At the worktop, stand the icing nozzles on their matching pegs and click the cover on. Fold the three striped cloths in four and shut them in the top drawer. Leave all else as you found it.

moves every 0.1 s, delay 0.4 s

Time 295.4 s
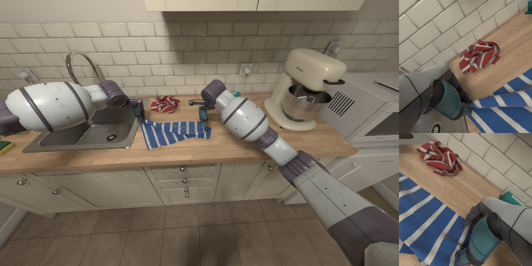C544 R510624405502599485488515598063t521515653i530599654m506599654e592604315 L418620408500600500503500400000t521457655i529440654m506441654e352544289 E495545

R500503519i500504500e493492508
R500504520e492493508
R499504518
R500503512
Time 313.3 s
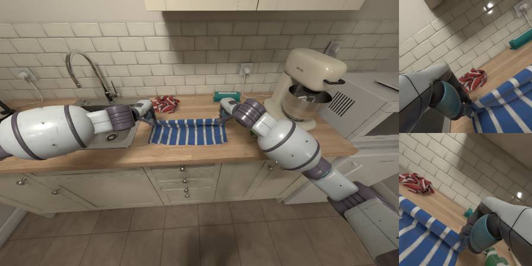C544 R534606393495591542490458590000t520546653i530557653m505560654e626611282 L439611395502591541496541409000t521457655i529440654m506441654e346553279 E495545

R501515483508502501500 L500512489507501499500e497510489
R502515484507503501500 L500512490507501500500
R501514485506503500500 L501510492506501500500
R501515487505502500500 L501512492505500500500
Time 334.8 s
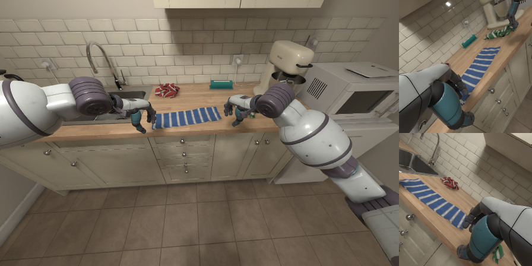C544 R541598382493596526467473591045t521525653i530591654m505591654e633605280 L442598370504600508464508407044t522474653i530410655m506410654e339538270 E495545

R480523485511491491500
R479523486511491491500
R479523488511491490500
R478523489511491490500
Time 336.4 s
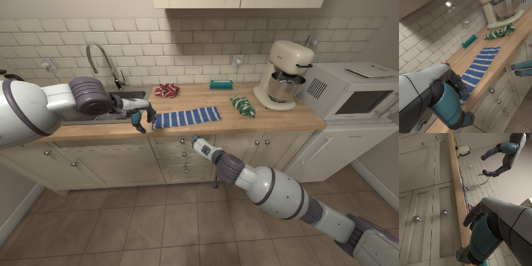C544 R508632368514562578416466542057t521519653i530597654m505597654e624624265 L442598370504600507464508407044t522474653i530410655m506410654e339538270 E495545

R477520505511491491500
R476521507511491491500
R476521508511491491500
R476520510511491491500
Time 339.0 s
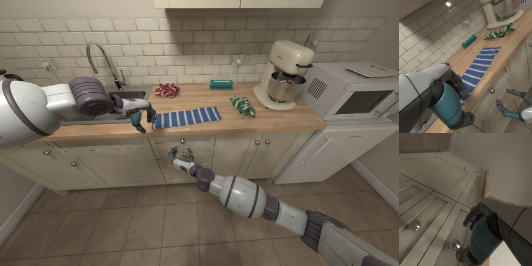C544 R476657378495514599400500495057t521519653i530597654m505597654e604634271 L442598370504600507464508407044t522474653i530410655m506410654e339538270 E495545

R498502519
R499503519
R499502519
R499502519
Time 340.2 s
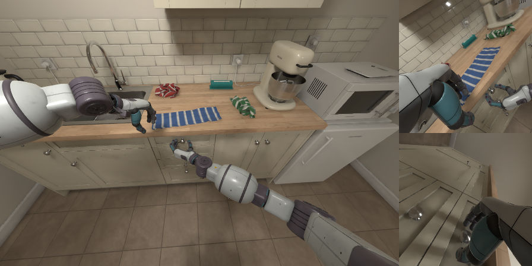C544 R475659397495514599400500495057t521519653i530597654m505597654e596633280 L442598370504600507464508407044t522474653i530410655m506410654e339538270 E495545

Rt500507500i500495500m500495500
hold
Rt500504500i500495500m500495500
Rt500503500i500496500m500495500
Rt500503500i500496500m500495500
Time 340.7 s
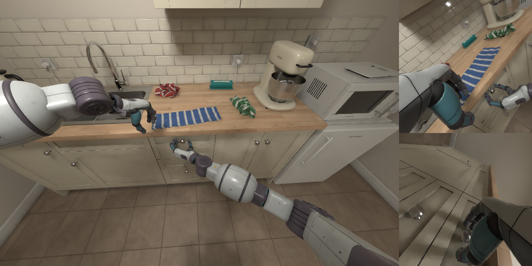C544 R475659397495514599400500495054t521521653i530596654m505596654e595633280 L442598370504600507464508407044t522474653i530410655m506410654e339538270 E495545

Rt500503500i500496500m500495500
Rt500504500i500496500m500495500
Rt500504500i500496500m500495500
Rt500504500i500496500m500495500
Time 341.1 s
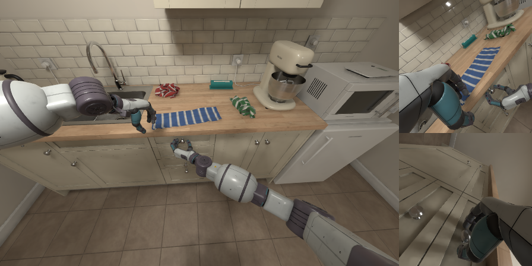C544 R475659397495514599400500495042t521527653i530590654m506589654e595633280 L442598370504600507464508407044t522474653i530410655m506410654e339538270 E495545

Rt500504500i500496500m500495500
Rt500504500i500496500m500495500
Rt500501500i500496500m500495500
Rt500504499i500498499m500499499
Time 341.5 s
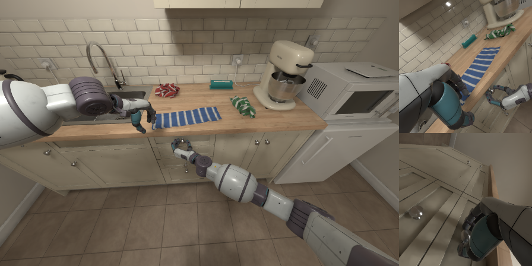C544 R475659397495514599400500495033t521531653i530585654m506583654e595633280 L442598370504600507464508407044t522474653i530410655m506410654e339538270 E495545

Rt501516496i500491498m501496498
Rt502526492i500485495m501493497
Rt503528491i500483495m501491497
Rt502522494i499486496m500492497
Rt502521494i499486496m500492497
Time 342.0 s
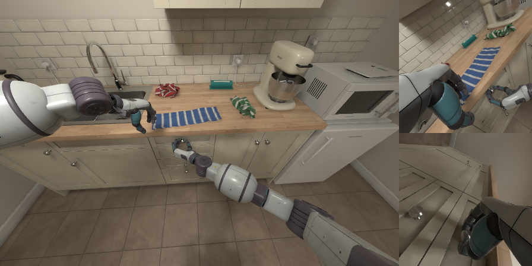C544 R475659397495514599400500495027t521533653i530582654m505580655e595633280 L442598370504600507464508407044t522474653i530410655m506410654e339538270 E495545

Rt502523493i499484495m500491497
Rt503526491i499482494m501490496
R499499496
R499499490t503527491i499482494
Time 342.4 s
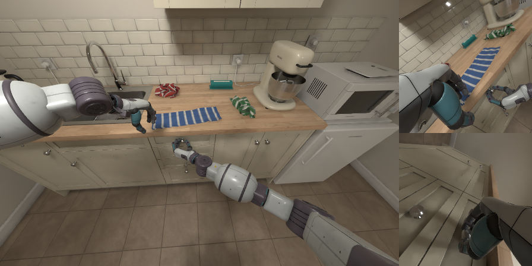C544 R475660398495514599400500495022t521537653i530580654m505578654e595633280 L442598369504600507464508407044t522474653i530410655m506410654e339538270 E495545

R500499482
R500499474e510501490
R500499468
R501499467
R501499470
R500499473
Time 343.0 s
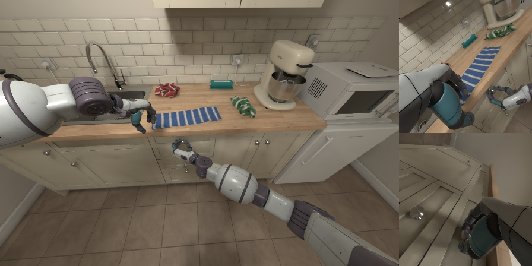C544 R476660394496514599400500496022t521537653i530580654m506579655e598633278 L442598369504600507464508407044t522474653i530410655m506410654e339538269 E495545

R500499474
R501499473
R501499472
R501499472
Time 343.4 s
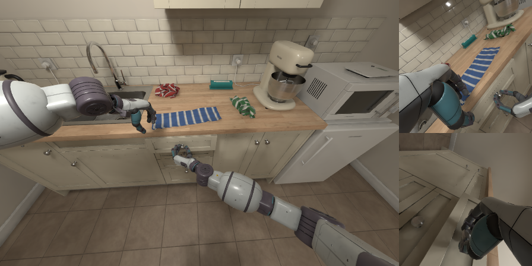C544 R476660383495514599400500495022t521537653i530580654m506578654e601635272 L442598370504600507464508407044t522474653i530410655m506410654e339538270 E495545

R501499472
R501499472e508502486
R501499473
R501499473
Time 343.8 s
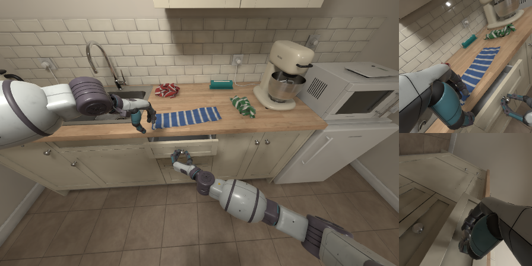C544 R476660372495514599400500495022t521537653i530580654m506578654e604636265 L442598370504600507464508407044t522474653i530410655m506410654e339538270 E495545

R501499472
R501499472
R501499472
R501499472
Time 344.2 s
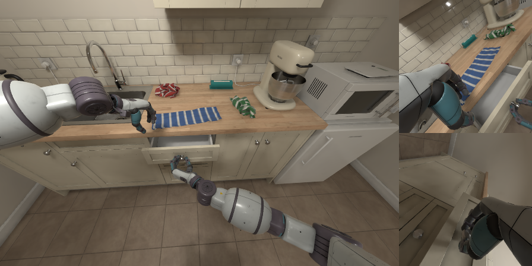C544 R477659362495514599400500495021t521537653i530580654m506578654e607637259 L442598369504600507464508407044t522474653i530410655m506410654e339538269 E495545

R501499473500500500500
R501499475e506500486
R501499478
R501499483
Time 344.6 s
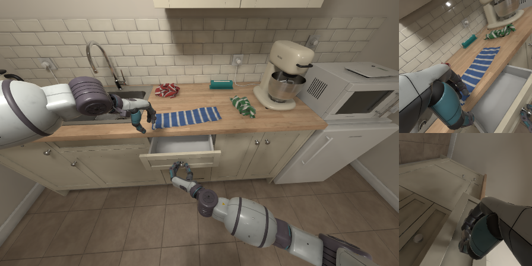C544 R477659351495514599400500495021t521537653i530580654m506578654e609638251 L442598369504600507464508407044t522474653i530410655m506410654e339538269 E495545

R500499489
R500499494
hold
hold
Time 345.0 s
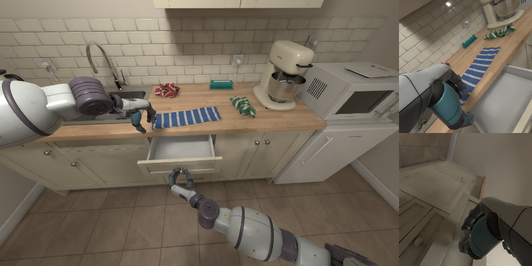C544 R478660343495514599400500495021t521537653i530580654m506578654e611638247 L442598370504600507464508407044t522474653i530410655m506410654e339538270 E495545

hold
R500499495
R500499492
R500499487
R500499485
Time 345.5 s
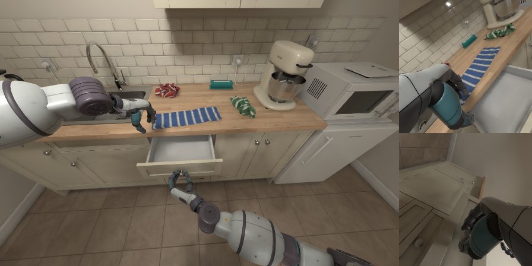C544 R478660340495514599400500495021t521537652i530580654m506578654e611639245 L442598369504600507464508407044t522474653i530410655m506410654e339538270 E495545

R501499484t504526492i499481494m500490496
R501499484
R500499484
R500499484
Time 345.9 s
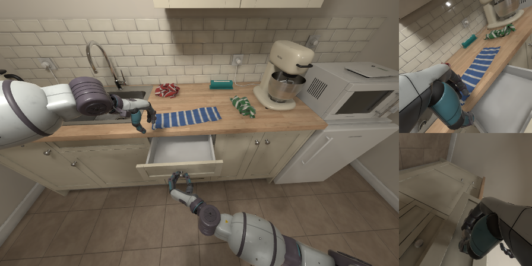C544 R478660338496514599400500495021t521538652i530580654m506578654e611639243 L442598369504600507464508407044t522474653i530410655m506410654e339538269 E495545

R501499483e504499492
R501499484e504499492
R501499485
R501499486
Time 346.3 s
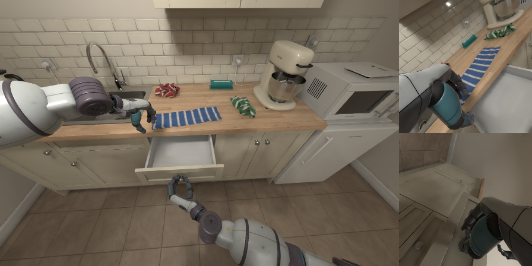C544 R478660331495514599400500495020t522538653i530579654m505577654e613639238 L442598369504600507464508407044t522474653i530410655m506410654e339538269 E495545

R501499488
R501499490
hold
hold
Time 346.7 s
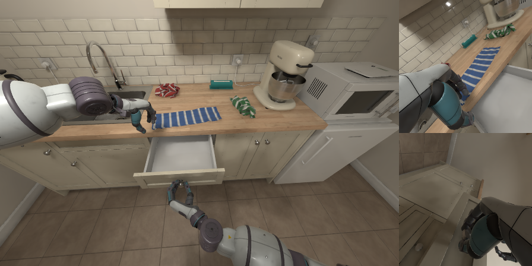C544 R478660326495514599400500495019t522538653i530579654m505577654e614639235 L442598369504600507464508407044t522474653i530410655m506410654e339538269 E495545

hold
Rt502519494i500486496m501494498
Rt501507498i500495499m500498499
Rt500499500i500501500m500501500
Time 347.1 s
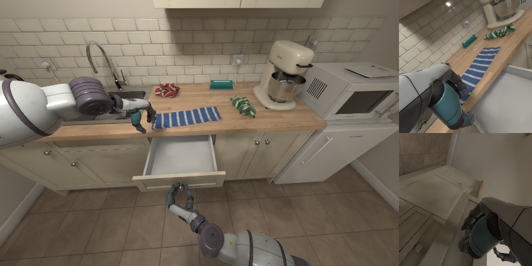C544 R479660323495514599400500495019t522538653i530579654m505577654e614639233 L442598369504600507464508407044t522474653i530410655m506410654e339538270 E495545

hold
Rt500499500i499501500m500501500
Rm500501500
Rt500497500i500502500m500503500
Rt500493500i500506499m500509500
Rt499488500i500511499m501515500
Rt499488500i500514499m501516500
Rt499490500i500510500
Ri500504501m500504501
hold
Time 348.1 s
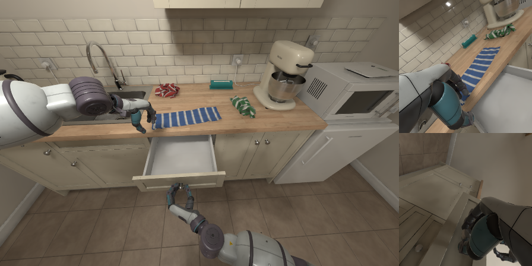C544 R479659323495514599400500495032t522532653i530586654m505584654e614639233 L442598370504600507464508407044t522474653i530410655m506410654e339538270 E495545

hold
hold
hold
R500500492 L500500501t500503500i500497500m500496500
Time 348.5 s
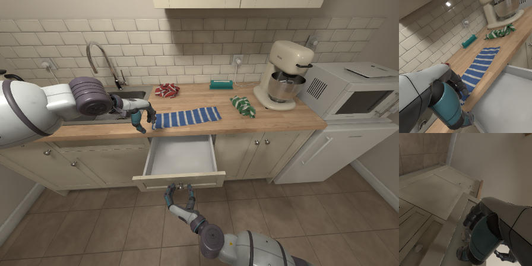C544 R479660323495514599400500495056t521521653i530597654m506597654e614639233 L442598370504600507464508407044t522474653i530410655m506410654e339538270 E495545

R501499483 L500500503500501500500t500504500i500496500
R501498477 L501500504501502500500
R500496478 L501500505501503501500
R499489486499501500500e501500496 L502500507500503500500
R498478495498502501500e500500506 L502500509500504500500
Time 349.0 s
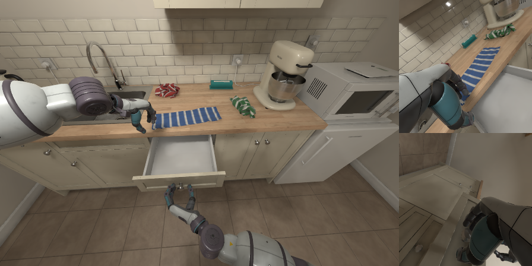C544 R479660320495514599400500495056t521520653i530597655m506596655e614639230 L442598370504600507464508407047t521475653i530409655m506408654e340538270 E495545

R496463502498502502500e498500514 L503500511500505500500
R495452503497502503500e496501518 L504501511500505500500
R496450504497502503500e493502521 L505500512500505500500
R498455506497503503500 L505500512500506500500
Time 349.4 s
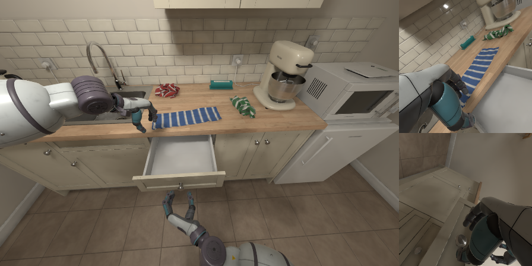C544 R478656313496515599400500496056t521520653i530597655m506596655e615639228 L443598372504600508460509409051t521478653i530406655m506406654e340538272 E495545

R501463512494505505500 L506500515500507500500
R504471519491507508500 L508501517500509500500
R510476529490508509500 L510502519499510501500
R516478538490508509500 L511502521499510501500
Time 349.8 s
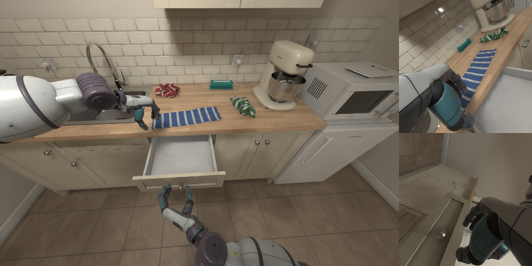C544 R477637314498519598400496499056t521520653i530597655m506596655e613639236 L444598377504600507453508412051t521478653i530406655m506406654e343538276 E495545

R521480544490508509500e501494528 L513501523499510500500
R523482546490509510500e503491529 L514502523499511500500e516499523
R525483546490509510500e505489527 L514502522500511501500e517499523
R526484543489508509500e506489524 L513502521500510501500e517501522
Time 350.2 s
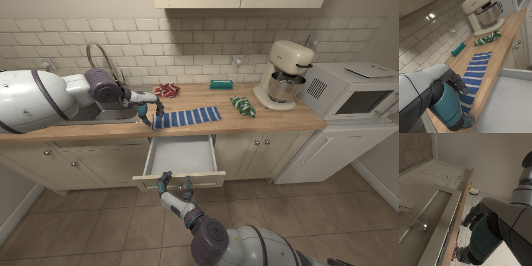C544 R481625324505531595402485510056t521520653i530597655m506596655e609640243 L448598384504600506441507419052t521478653i530406655m506406654e348538284 E495545

R528485538489508509500e507490520 L513504518499509501500
R528485533490508509500e508490516 L513503518499509501500
R530486530490509509500e510489514 L514503518500508501500
R532487529490509509500 L514503518500508501500
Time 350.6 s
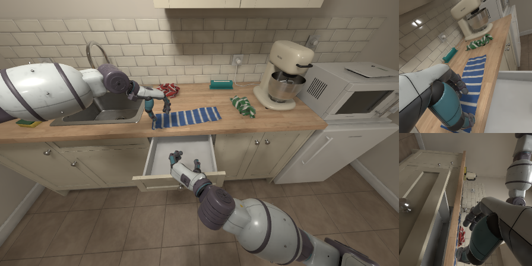C544 R490619340510544589406475523056t521520653i530597655m506596655e610637252 L453599392504600505431506428052t521478653i530406655m506406654e353538291 E495545

R534488529490509510500 L514505516499508501500
R536489528490508510500 L514505516499508501500
R538490527489508509500 L515505516500507501500
R540489527489508509500 L515505516500507501500
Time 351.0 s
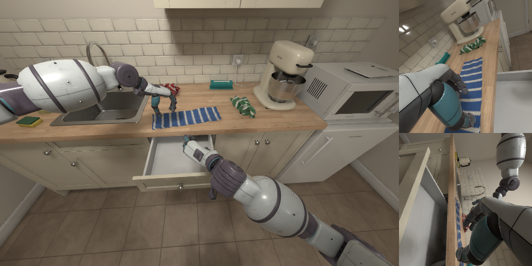C544 R504613356513561578415467540056t521520653i530597655m506596655e616631261 L460601401503600503421504439052t521478653i530406655m506406654e363540302 E495545

R541489526490509509500 L514506515500508501500
R542491526490509509500 L513506515500508501500
R542491525490508509500 L513507514500508501500
R542490525490508509500 L513507513499508501500
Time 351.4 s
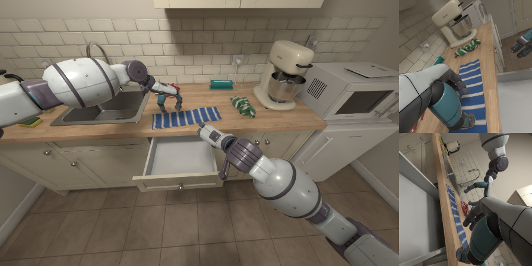C544 R519609367512574566426462555056t521520653i530597655m506596655e623625264 L466603408502600501414502449052t521478653i530406655m506406654e371543310 E495545

R543491524490508509500 L512507512499507501500e521503514
R542492524490508508500 L511506511500507501500e520502513
R542492523492507507500 L509507509500506501500e518504511
R542491523493506507500 L509508509500506500500e517506510
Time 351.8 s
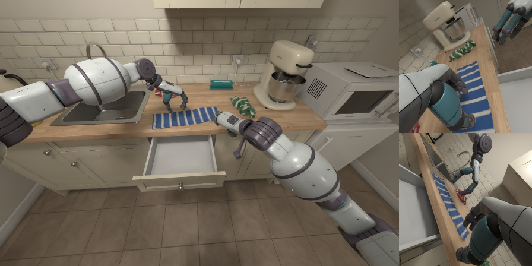C544 R535606375509583555437462568056t521520653i530597655m506596655e628620265 L471605413501600501409501458052t521478653i530406655m506406654e378546315 E495545

R543492522493506506500 L509509509500505500500
R544493522493506506500 L508509509500505500500
R545492521494505506500 L508508508501505500500
R544493520494505506500 L507510506500505500500
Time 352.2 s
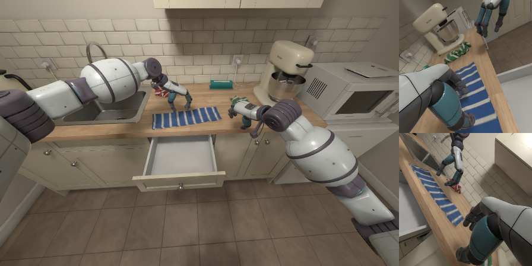C544 R555602386503591541451465580056t521520653i530597655m506596655e636611267 L476609418500600500405500469052t521478653i530406655m506406654e389548321 E495545

R542494518494505505500 L507509505500505500500
R537495516495505504500 L505509505500505500500
R529496513496504503500 L504507504
R521496509497503503500 L502505503500502501500
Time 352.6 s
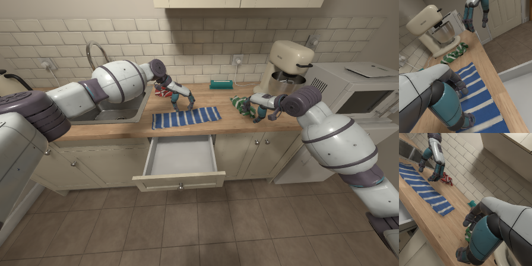C544 R574599394497595532460470587056t521520653i530597655m506596655e641604267 L480612421500600500403500476052t521478653i530406655m506406654e396551324 E495545

R511498504 L501502501
hold
R500500500
hold
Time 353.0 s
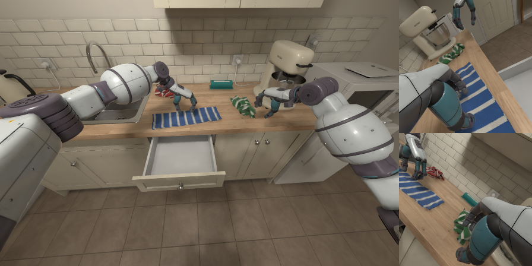C544 R588597400492597525468474591056t521520653i530597655m506596655e643600269 L482615423500600500402500482052t521478653i530406655m506406654e400553326 E495545

L500501501
L501505501
L501510501
L501515501
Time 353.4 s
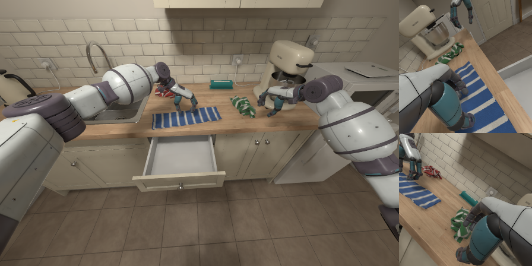C544 R590597400491597525469474591056t521520653i530597655m506596655e644600269 L482616423500600500402500483052t521478653i530406655m506406654e401553326 E495545

L500518501501500499500
L500517501
L499513500e501503500
L500509500
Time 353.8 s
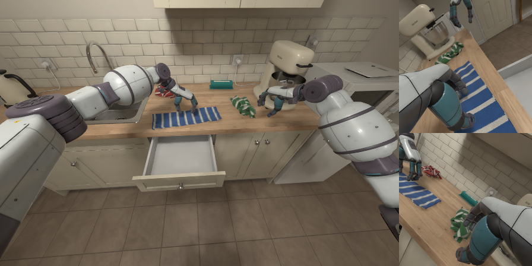C544 R590597400492597525469474591056t521520653i530597655m506596655e644600269 L482618423500600500402500483052t521478653i530406655m506406654e401554326 E495545

L500507500
L501505500
L500503500
hold
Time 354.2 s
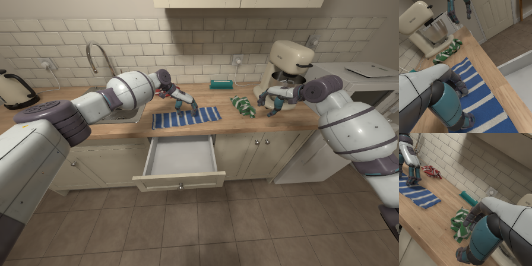C544 R590597400492597525469474591056t521520653i530597655m506596655e644600269 L483625424501600500402501483052t521478653i530406655m506406654e402557326 E495545

Lt500499500
hold
hold
Lt500496500i500503500m500502500
Lt500494500i500505500m500505500
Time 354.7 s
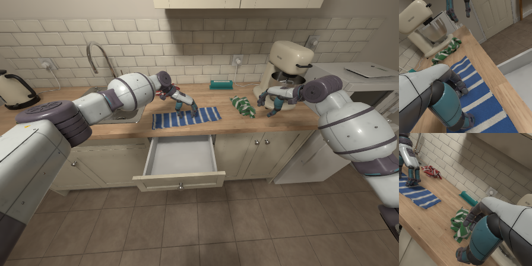C544 R590597401492597525469474591056t521520653i530597655m506596655e644600269 L483626424500600501402501482052t521478653i530406655m506406654e403558326 E495545

hold
Lt500495500i500505500m500504500
Lt500495500i500505500m500504500
Li500505500m500504500
Lt501495500i500505500m500504500
Lt501495500i500505500m500504500
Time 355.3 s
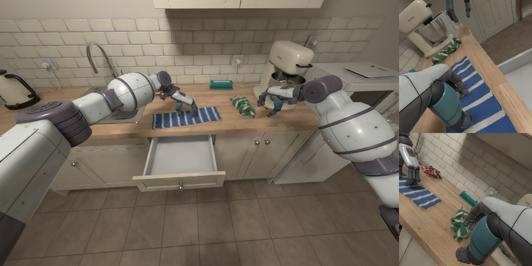C544 R590597401492597525469474591056t521520653i530597655m506596655e644600269 L483626424500600501402501482044t521474653i530410655m506410654e402558326 E495545

Lt501494500i500505500m500504500
Lt500494500i500505500m500504500
Lt500494500i500505500m500504501
Lt500494500i500506500m500504501
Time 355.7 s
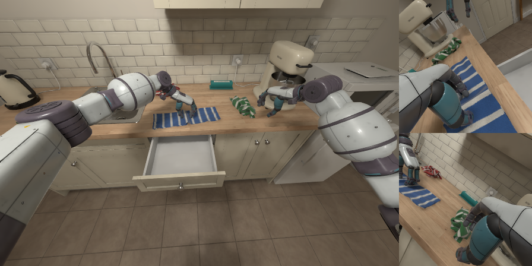C544 R590597401492597525469474591056t521520653i530597655m506596655e644600269 L483626424500600501402501482034t521470654i530416655m506416654e403558326 E495545

Lt500494500i500506500m500505500
Lt501494500i500506500m500506500
Lt501494500i500506500m500506500
Lt501493500i500506500m500506500
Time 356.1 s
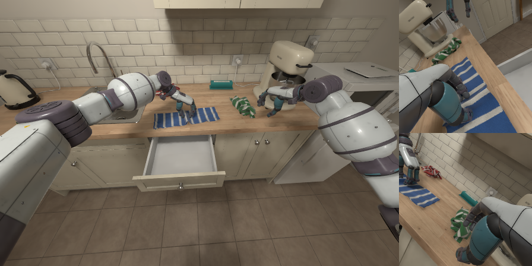C544 R590597401492597525469474591056t521520653i530597655m506596655e644600269 L483626424500600501402501482023t521465654i530422655m506420655e402558326 E495545

Lt500493499i500507499m500506499
Lt500493499i500507499m500506499
Lt500493499i500507499m500506499
Lt500498499m500505500
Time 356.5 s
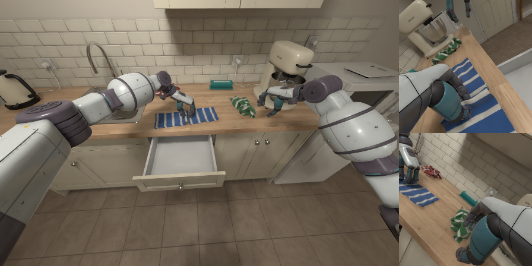C544 R590597401492597525469474591056t521520653i530597655m506596655e644600269 L483626424501600501402501482011t521459654i530428655m506427655e402558326 E495545

Li500506499m500505500
Li500506499m500505500
Lt501496499i500503499m500500499
Lt501490498i500504498m500501499
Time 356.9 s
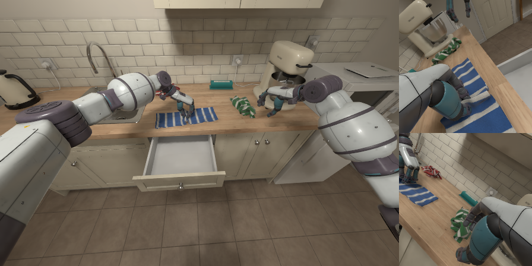C544 R590597401492597525469474591056t521520653i530597655m506596655e644600269 L483626424500600501402501482001t521455654i530434655m506434654e402558326 E495545

Lt502484496i499507497m501503498
Lt502482495i499509496m501505498
Lt502484495i499510496
hold
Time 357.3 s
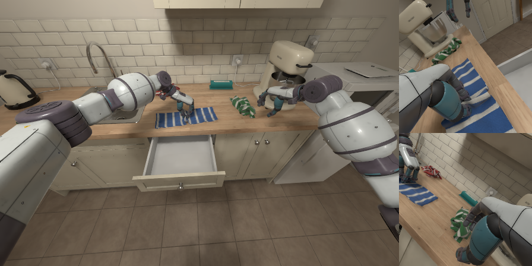C544 R590597401492597525469474591056t521520653i530597655m506596655e644600269 L483626424501600501402501483000t521456653i530436655m505435654e402558326 E495545

Lt502484495
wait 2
L501502500
L501500500
L501496500
L501493500499501501500
L501489500
L501487500
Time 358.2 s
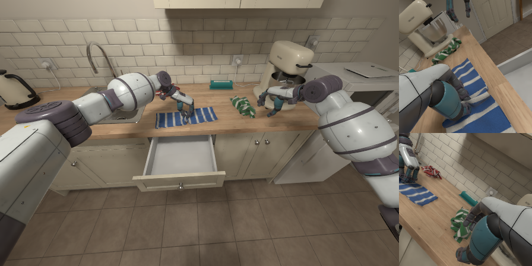C544 R590597400492597525469474591056t521520653i530597655m506596655e644600269 L483626424501600501402501482000t521454653i530435655m506437654e402558326 E495545

L500486500
L500484500
L500482500
L500480500
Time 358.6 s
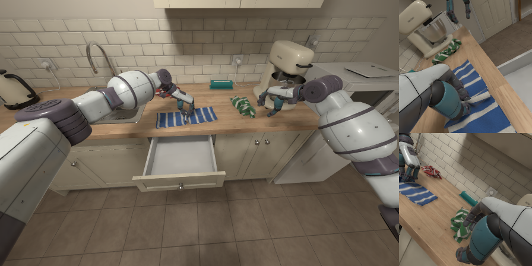C544 R590597400492597525469474591056t521520653i530597655m506596655e644600269 L483623424500600500401500483000t521454653i530435655m506437654e403556326 E495545

L499477500e497486501
L499474500e497483501
L500472500
L501472499
